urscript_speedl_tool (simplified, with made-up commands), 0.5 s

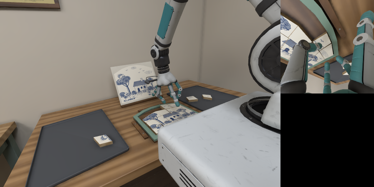R 137 277 656, 19 98 0, 89 -17 43, 57, tips 0 -37 147, 111 -36 131, 22 29 146, -21 30 146, -110 -36 132. Base. Camera 341, -3 34 94, 100 9 0

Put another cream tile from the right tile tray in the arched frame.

speedl(in_tool([0.014, 0.209, 0.025, 0.32, 0.12, 0.33]), a=5)
rq_move(145)
set_thumb([0.000, -0.003, 0.000])
set_index([0.002, 0.000, -0.002])
set_middle([0.002, 0.003, 0.000])
set_ring([-0.002, 0.002, 0.000])
set_little([-0.002, -0.001, -0.002])
set_base([0.000, 0.000, 0.000])
